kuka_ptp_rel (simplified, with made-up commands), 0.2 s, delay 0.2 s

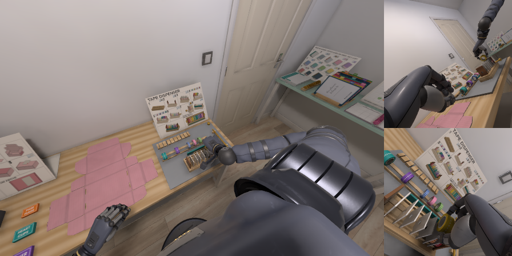R joints -4 70 -46 127 -17 -63 82, 392 -345 131, 21 -24 -95, 97 -6 23, 25, tips 15 18 124, 15 72 125, 6 45 62, -11 42 56, -22 42 51. L joints -16 50 -33 103 -13 37 39, 340 131 132, 38 -69 -62, -30 54 -79, 5, tips 15 -37 125, 21 -57 125, 4 -57 126, -13 -58 122, -28 -59 109. Torso joints 850. Base. Head -34 49. Camera 115 -44 759, 55 -37 -75, -57 -83 0

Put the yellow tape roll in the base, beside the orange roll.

R: PTP_REL {A1 0.17, A2 -0.69, A3 -0.14, A4 -0.13, A5 -0.14, A6 -0.32, A7 -0.43}
R: GRIP(9.9)
L: GRIP(5.0)
